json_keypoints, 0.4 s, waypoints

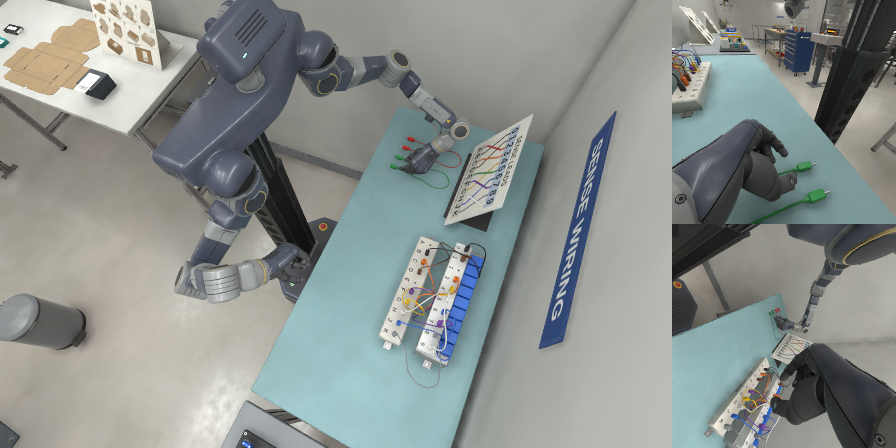R 281 -302 348, 56 10 -82, -18 98 0, 14, tips 15 26 124, 15 68 125, 6 43 74, -10 40 66, -22 39 59. L 329 293 47, -64 4 -77, 7 100 0, 15, tips 14 -26 124, 15 -68 126, 6 -44 74, -10 -40 66, -21 -39 59. Base. Camera 577 -489 1222, -29 35 -89, 89 44 -12
{"right": {"points": [213.2, -314.5, 446.1, 283.9, -319.3, 347.7, 277.8, -285.5, 347.6], "thumb": [15.1, 26.3, 124.3], "index": [15.5, 67.9, 125.3], "middle": [6.1, 43.3, 74.2], "ring": [-9.6, 40.5, 66.0], "little": [-21.6, 39.2, 59.5]}, "left": {"points": [406.1, 288.1, 139.4, 330.5, 310.5, 47.3, 328.0, 276.0, 47.5], "thumb": [14.5, -26.1, 124.1], "index": [15.2, -67.7, 125.6], "middle": [6.2, -43.7, 74.0], "ring": [-10.0, -40.0, 65.8], "little": [-21.5, -38.9, 59.2]}, "base": [0.0, 0.0, 0.000]}

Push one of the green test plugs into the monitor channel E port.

{"right": {"points": [213.3, -314.6, 445.9, 283.9, -319.4, 347.5, 278.1, -285.8, 347.6], "thumb": [15.3, 25.9, 124.2], "index": [15.4, 67.6, 125.1], "middle": [5.9, 43.5, 73.3], "ring": [-9.7, 40.4, 65.7], "little": [-21.1, 39.3, 59.1]}, "left": {"points": [389.6, 288.1, 135.1, 314.2, 310.5, 42.8, 311.7, 275.7, 43.0], "thumb": [14.6, -25.7, 124.0], "index": [14.9, -67.4, 124.9], "middle": [6.1, -43.8, 74.2], "ring": [-10.0, -40.1, 65.7], "little": [-21.0, -38.9, 58.6]}, "base": [-0.2, 0.7, 0.000]}
